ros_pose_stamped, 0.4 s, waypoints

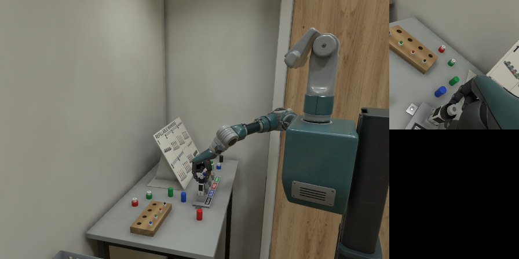R 485 -150 112, 0 0 -100, 97 25 0, 11, tips 13 27 125, 19 61 125, 7 45 70, -10 42 62, -21 41 56. Base. Camera 1 799 617, 46 -85 -26, -88 -48 1
pose: {position: {x: 0.4845, y: -0.1498, z: 0.1122}, orientation: {x: -0.612, y: -0.791, z: 0.000, w: 0.002}}
gripper: {position: 0.0105}
thumb: {thumb_x: 0.0128, thumb_y: 0.0273, thumb_z: 0.1248}
index: {index_x: 0.0191, index_y: 0.0610, index_z: 0.1253}
middle: {middle_x: 0.0067, middle_y: 0.0446, middle_z: 0.0697}
ring: {ring_x: -0.0096, ring_y: 0.0416, ring_z: 0.0616}
little: {little_x: -0.0214, little_y: 0.0407, little_z: 0.0555}
base: {forward: 0.0000, left: 0.0000, turn_left: 0.000}

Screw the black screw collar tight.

pose: {position: {x: 0.4841, y: -0.1484, z: 0.1137}, orientation: {x: -0.612, y: -0.791, z: 0.002, w: 0.005}}
gripper: {position: 0.0172}
thumb: {thumb_x: 0.0172, thumb_y: 0.0224, thumb_z: 0.1239}
index: {index_x: 0.0140, index_y: 0.0668, index_z: 0.1256}
middle: {middle_x: 0.0067, middle_y: 0.0446, middle_z: 0.0689}
ring: {ring_x: -0.0096, ring_y: 0.0416, ring_z: 0.0609}
little: {little_x: -0.0208, little_y: 0.0408, little_z: 0.0547}
base: {forward: -0.0001, left: -0.0004, turn_left: 0.000}
